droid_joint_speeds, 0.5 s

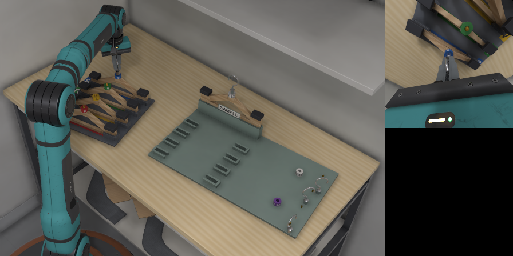R joints -16 6 94 0 80 -30, 693 183 150, 0 0 -100, -72 70 0, 3. Camera -612 -798 1376, 65 32 -69, 46 -89 3

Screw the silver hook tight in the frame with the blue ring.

[0.00, 0.00, 0.00, 0.00, 0.00, 1.98, 1.00]
